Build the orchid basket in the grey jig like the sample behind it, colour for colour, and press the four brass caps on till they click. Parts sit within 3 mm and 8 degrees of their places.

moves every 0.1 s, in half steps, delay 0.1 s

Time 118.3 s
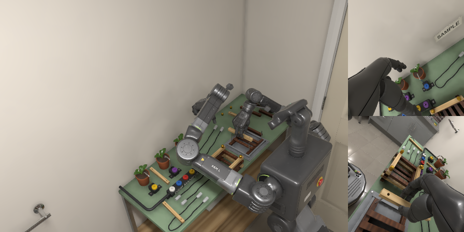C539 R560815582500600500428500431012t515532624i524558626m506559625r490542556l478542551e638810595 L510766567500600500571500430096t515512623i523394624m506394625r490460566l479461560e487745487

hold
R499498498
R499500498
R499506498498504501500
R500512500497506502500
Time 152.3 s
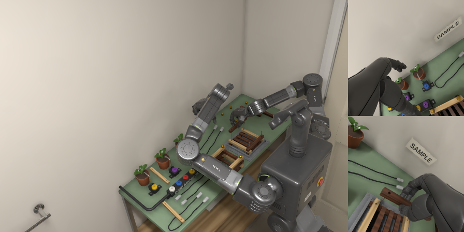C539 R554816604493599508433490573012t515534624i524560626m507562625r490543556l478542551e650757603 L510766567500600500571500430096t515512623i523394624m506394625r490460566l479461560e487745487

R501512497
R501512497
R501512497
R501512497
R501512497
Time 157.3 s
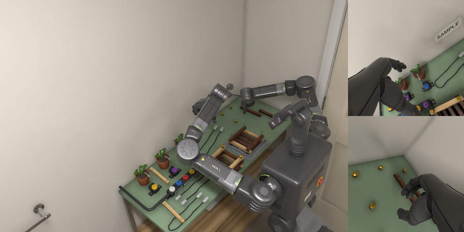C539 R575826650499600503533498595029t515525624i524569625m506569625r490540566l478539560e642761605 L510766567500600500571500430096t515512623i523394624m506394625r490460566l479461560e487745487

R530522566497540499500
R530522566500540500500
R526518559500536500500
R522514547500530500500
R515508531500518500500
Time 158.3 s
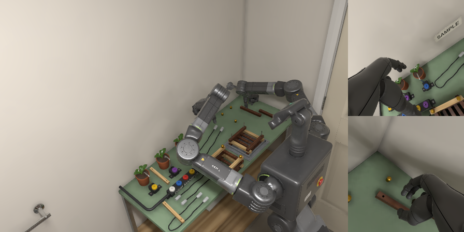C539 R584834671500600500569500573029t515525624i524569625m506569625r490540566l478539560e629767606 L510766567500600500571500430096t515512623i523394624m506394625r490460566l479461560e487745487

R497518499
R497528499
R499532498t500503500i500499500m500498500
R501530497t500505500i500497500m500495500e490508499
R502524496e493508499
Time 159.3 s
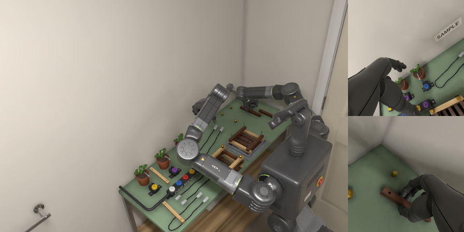C539 R584844671500600500569500573015t515532624i524563625m506561625r490540566l478539560e627771606 L510766567500600500571500430096t515512623i523394624m506394625r490460566l479461560e487745487

Ri500497501m500501500
Ri500496500
Ri500494500
R501494497t500501500i499498500m500499500
R501484497t501508498i499497498m500496498l501500499
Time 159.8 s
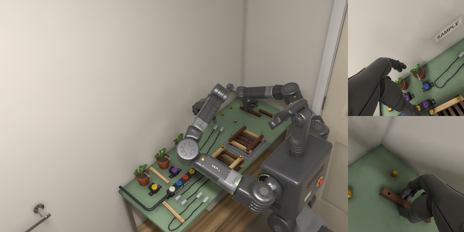C539 R584844671500600500569500573015t515530624i524559626m506561626r490540566l478539560e627771606 L510766567500600500571500430096t515512623i523394624m506394625r490460566l479461560e487745487

R501468497t501514496i499495497m500494497r500500497l501500497
R497448490i499495498
R493430476t501511497r500500497l501500497
R483430450t501509498m499496499r500500497l501500498
R474444421r500500497l501500498e513464499
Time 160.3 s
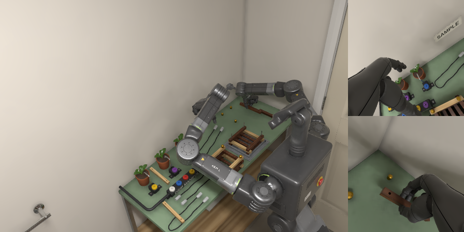C539 R582832667500600500569500573011t515532624i524559625m507560625r490540562l479539556e630765606 L510766567500600500571500430096t515512623i523394624m506394625r490460566l479461560e487745487

R466458400t501508498r500500497l500500498
R462462393r500500497l500500498
R462464393m500497499l500500498
R462462393
R462464393499502498500i499496499r499501498l500501498e477480497
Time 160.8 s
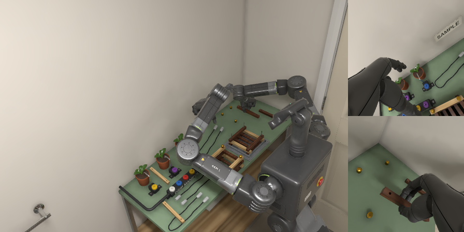C539 R574823645500600501569499573012t515532624i524559625m506560625r491540558l479539553e632760606 L510766567500600500571500430096t515512623i523394624m506394625r490460566l479461560e487745487

R461464391e469468494
R461464391e459448489
R461464391r500502499l500501499e452430481
R462464393e448430477
R462462393498502501500e445430471
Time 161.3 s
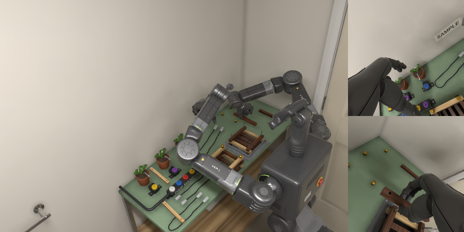C539 R565815619501600501569499572012t515532624i523559626m506560625r490541556l478541551e624750604 L510766567500600500571500430096t515512623i523394624m506394625r490460566l479461560e487745487

R464464392e440438467
R463464390e437440462
R467482401e439460465
R472510417e442486475
R480536445497502499500
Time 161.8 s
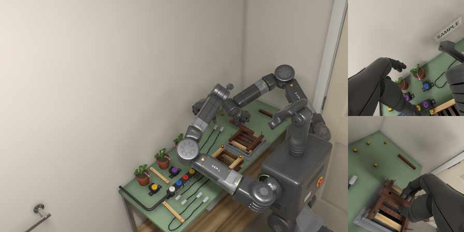C539 R557808594500600501570499572012t515532624i523559626m506560625r490542556l478541551e610735596 L510766567500600500571500430096t515512623i523394624m506394625r490460566l479461560e487745487

R490544471
R497534490
R501518497
hold
hold
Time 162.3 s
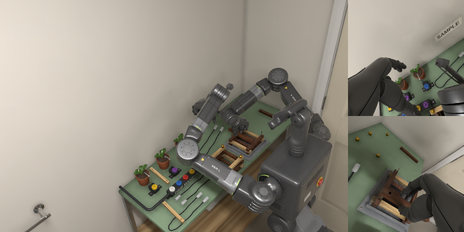C539 R554816589501600500570500571012t515532624i523559626m506560625r490542556l478541551e603739595 L510766567500600500571500430096t515512623i523394624m506394625r490460566l479461560e487745487

hold
R500502500496502493500
R499508503495504487500
R499512503
R500512500
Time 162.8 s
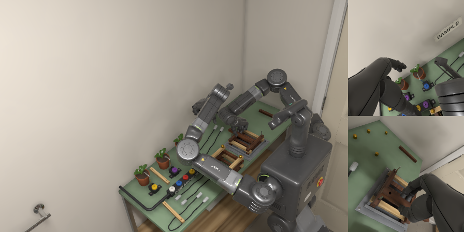C539 R554818589506600497571498570012t515532624i523559626m506560625r490542556l478541551e601740594 L510766567500600500571500430096t515512623i523394624m506394625r490460566l479461560e487745487

R502512499
R502512496
R501512497
R501510497
hold
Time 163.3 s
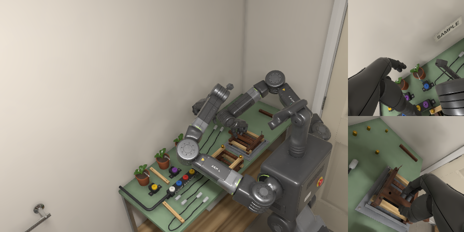C539 R555821589506600497571497570012t515532624i523559626m506560625r490542556l478541551e600742595 L510766567500600500571500430096t515512623i523394624m506394625r490460566l479461560e487745487

hold
hold
R500506500
R500514500
R501530497
R501538497t500506499i500497499r500501500
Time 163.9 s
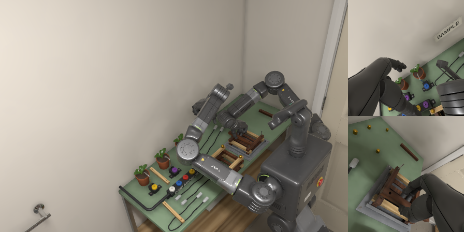C539 R555823589506600497571497570012t515532624i523559626m506560625r490542556l478541551e600743595 L510766567500600500571500430096t515512623i523394624m506394625r490460566l479461560e487745487

R501532497t500502500i500499500m500499500
R502520499t500499500i500501500m500501500r500499500
R501508497t500499500i500502500m500502500r500499500
R501504497t500498500i500502500m500502500
Rt500498500i500503500m500503500
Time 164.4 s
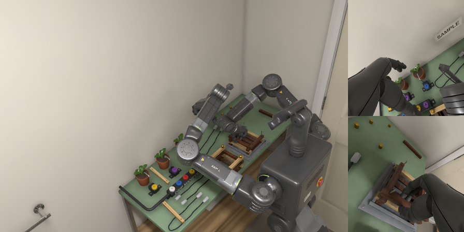C539 R555830589506600497571497570015t514531625i524560626m506561625r490542556l478541551e598747596 L510766567500600500571500430096t515512623i523394624m506394625r490460566l479461560e487745487

Ri500503500r500500501l500500501
Rt501500500r500500503l500499503
Rr500499504
Rr500499507l501498505
Rl500500504
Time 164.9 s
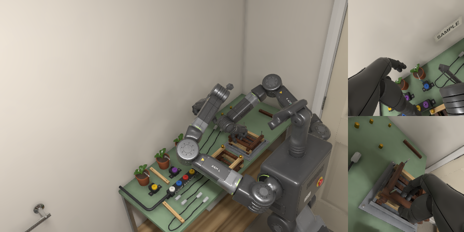C539 R554830589506600497571497570019t515529625i524564626m506564626r490541559l478540553e598748596 L510766567500600500571500430096t515512623i523394624m506394625r490460566l479461560e487745487

Rr500500504l500500503
R503498498r500500502l500500502
Rr500500502
Rl500500501
Rl501500501
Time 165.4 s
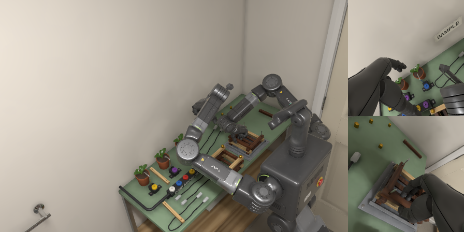C539 R555830589506600497571497570019t515530625i524564626m506564626r490541566l478539558e598748596 L510766567500600500571500430096t515512623i523394624m506394625r490460566l479461560e487745487

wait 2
R501486497e500486496
R501474497t500498500i500502500m500502500
R501464497t500495500i500505500m500505500
R503462501
R511460512
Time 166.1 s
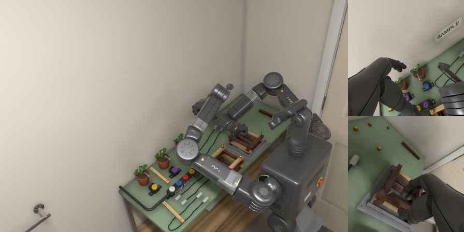C539 R555824589506600497571497570027t515526625i524568626m506568626r490541566l479539559e599744595 L510766567500600500571500430096t515512623i523394624m506394625r490460566l479461560e487745487

R525464527
R546482552
R565502574501500502500
R574516587e586510527
R576516590502500503500e588510522
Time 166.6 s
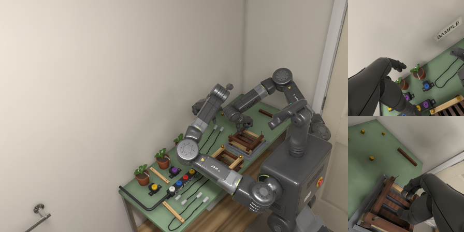C539 R566822603505600497571498570029t515525625i524569626m506569626r490541566l479539559e615743600 L510766567500600500571500430096t515512623i523394624m506394625r490460566l479461560e487745487

R575516588e588512517
R576516586
R575518588503500501500e590536513 L500498496
R575518588504502502500e588544510
R575518588e588550505
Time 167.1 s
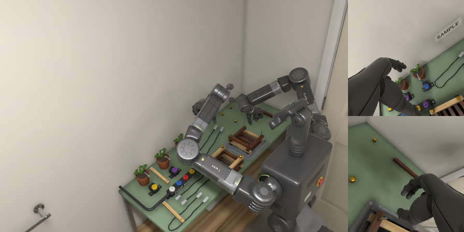C539 R583826624504600498571499570029t515525625i524569626m506569626r490541566l479539559e633747603 L510766567500600500571500430096t515512623i523394624m506394625r490460566l479461560e487745487

R575516588502500503500e578544500
R574516587e573544495
R574514587e561538493
R572516583503500501500e555542492
R567512577504500502500
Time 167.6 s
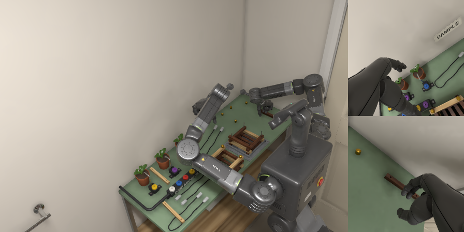C539 R602831646502600498572500570029t515525625i524569626m506569626r490541566l479539559e652758603 L510766567500600500571500430096t515512623i523394624m506394625r490460566l479461560e487745487

R555510561
R537504541
R517502518
hold
R499498498
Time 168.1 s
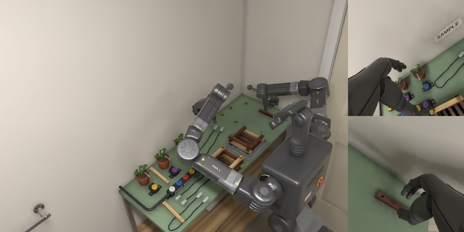C539 R612834658501600499572500570029t515525625i524569626m506569626r490541566l479539559e659763601 L510766567500600500571500430096t515512623i523394624m506394625r490460566l479461560e487745487

hold
hold
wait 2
R498496497
hold
hold
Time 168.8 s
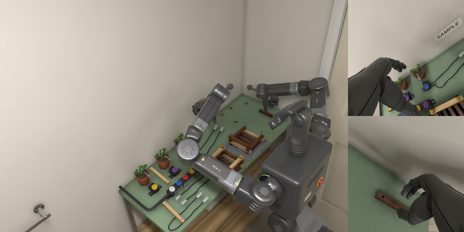C539 R612834658501600500572500570029t515525625i524569626m506569626r490541566l479539559e658763602 L510766567500600500571500430096t515512623i523394624m506394625r490460566l479461560e487745487

hold
R499508498501500502500
R498518497
R499528498501500502500
R499532498t500504500i500496500m500497500
R501532497t500506500i500493500m500494500
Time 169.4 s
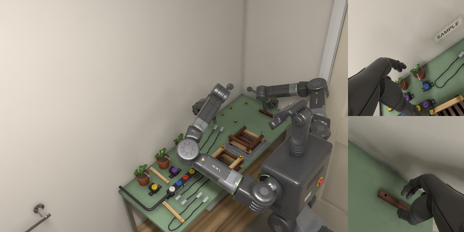C539 R612839658500600500572500570028t515525625i524568626m506568626r490541566l479539559e658764602 L510766567500600500571500430096t515512623i523394624m506394625r490460566l479461560e487745487

R500526496t500506500
R498516497t500505500i500493500m500494500
R499508498t500505500i500493500m500494500
Rt500505500i500493500m500494500
Rt500502499i500497499m500499499
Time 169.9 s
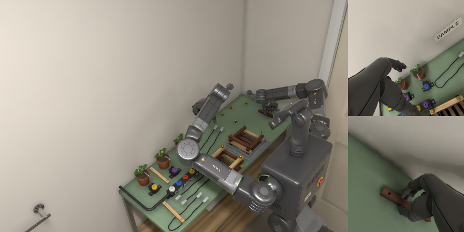C539 R611843659500600500572500570013t515532625i524560626m506560626r490541566l479539559e656766602 L510766567500600500571500430096t515512623i523394624m506394625r490460566l479461560e487745487

Rt501508497i499495498m500497498r500500499
Rt501515495i498493497m500495497r500500497l500500498
Rt502519493i498491496m499492496
Rt502516495i498492497m499494497r500500497l500500497
R501494497t502513496r500500497
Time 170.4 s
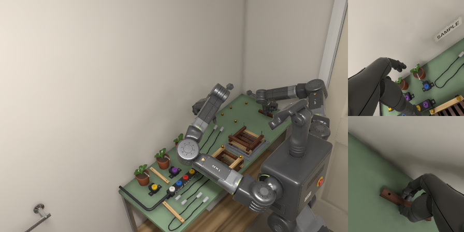C539 R611844658500600500572500570011t515533624i524559626m506560625r490541564l479539557e656766602 L510766567500600500571500430096t515512623i523394624m506394625r490460566l479461560e487745487

R499484494t502512497i499493498m500495498l501501498
R497470490t501511497r500500497l501501498
R484458477t501510497m500496499l500501498e504484500
R466454452i499494498r499500497l500500498e495480498
R449452430500502500500l500500498e488480502
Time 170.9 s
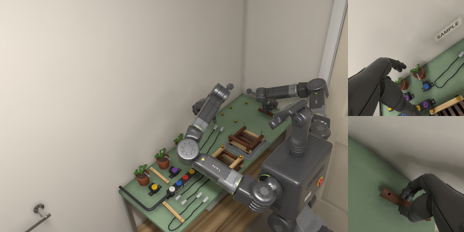C539 R610838656500600500572500570011t515533624i524559626m506560625r491541560l479541554e658764602 L510766567500600500571500430096t515512623i523394624m506394625r490460566l479461560e487745487

R440452419t502510497r500501497l500501498e481482504
R439450417r500501498e475478505
R438450415t502509497l500501499e469478506
R438450415m500496498r500501499e464476506
R438450415498502501500t501509498e456478507
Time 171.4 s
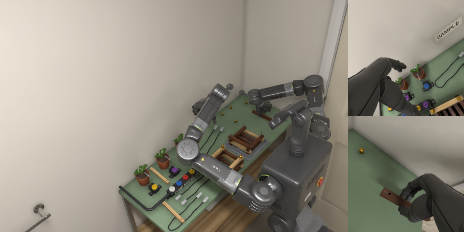C539 R594826634499600501572500569011t515532624i524558626m506560625r490542557l478542551e650758603 L510766567500600500571500430096t515512623i523394624m506394625r490460566l479461560e487745487

R439450417r500502499e450472505
R439450417
R440452419e438464500
R445458423e434452493
R458474439e446448489
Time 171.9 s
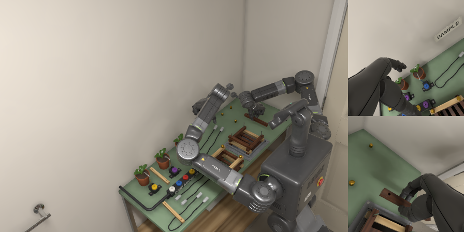C539 R580815617499600500573501569012t515532625i524558626m506560625r490543556l478542551e640752604 L510766567500600500571500430096t515512623i523394624m506394625r490460566l479461560e487745487

R478500464e466468492
R492514486498500501500e485490497
R498512497
hold
hold
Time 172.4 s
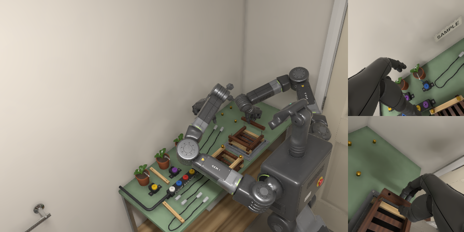C539 R576816610499600499573501568012t515532625i524558626m506560625r490543556l478542551e632745603 L510766567500600500571500430096t515512623i523394624m506394625r490460566l479461560e487745487

hold
R501504497497502499500
R501512497495502498500
R500514500496502498500
R499514498
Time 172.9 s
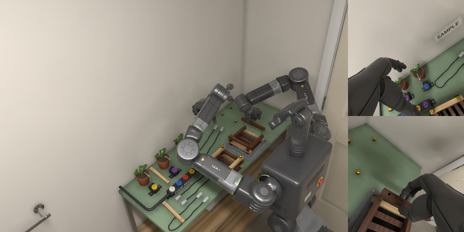C539 R576817610499600497573502568012t515532625i524558626m506560625r490543556l478542551e631746603 L510766567500600500571500430096t515512623i523394624m506394625r490460566l479461560e487745487

R501512497
R500512496500500500500
R501510497t502510497m500497499
R501508497
R501504497
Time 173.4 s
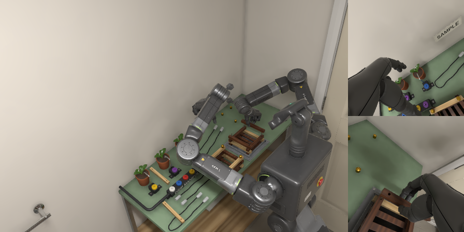C539 R576821611500600497574502568011t515532624i524558626m507560625r490543556l478542551e630748604 L510766567500600500571500430096t515512623i523394624m506394625r490460566l479461560e487745487

hold
hold
hold
R499504498
R499514498
R501530497
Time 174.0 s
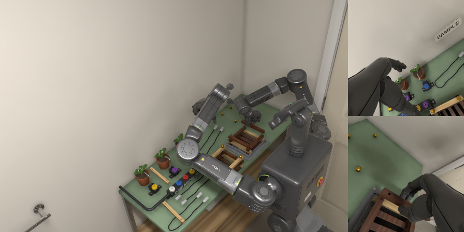C539 R576822611500600497574502568011t515532624i524558626m507560625r490543556l478542551e630749604 L510766567500600500571500430096t515512623i523394624m506394625r490460566l479461560e487745487

R500538496t502507498i499496499
R500532496t501502500i500499500m500499500
R501520497t500499500i500501500m500501500
R499508498t500499500i500501500m500501500
R499502498t500498500i500502500m500502500
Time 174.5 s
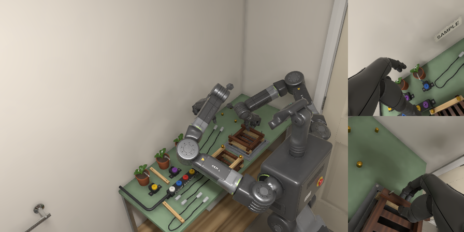C539 R576830611500600497574502568014t515531625i525560626m507561626r490543556l478542551e628752604 L510766567500600500571500430096t515512623i523394624m506394625r490460566l479461560e487745487

Rt500498500i500502500m500503500
R501498497t500498500i500503500
Rt500499500i500504500r500498504l500498502
Rt500501500l501498503
Rt500501500i499501500r500498507l501498506
